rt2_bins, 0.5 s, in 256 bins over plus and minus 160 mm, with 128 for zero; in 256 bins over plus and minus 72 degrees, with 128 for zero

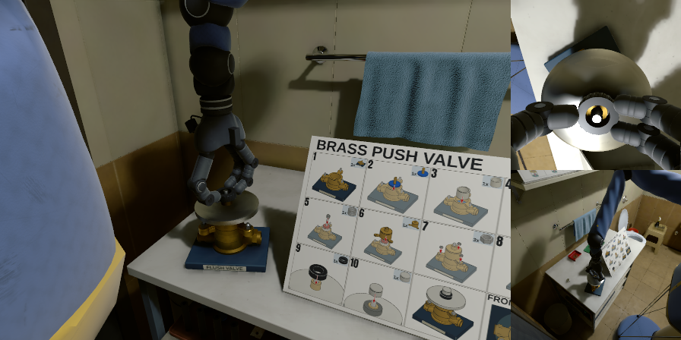R 604 17 942, 0 -1 -100, 95 -31 0, 33, tips 0 -29 159, 15 27 160, -15 27 160. Camera 69 -281 1276, 84 36 -42, 37 -93 -4

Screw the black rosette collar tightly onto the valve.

0 127 128 122 128 128 128 226 128 128 128 128 128 128 128 128 128
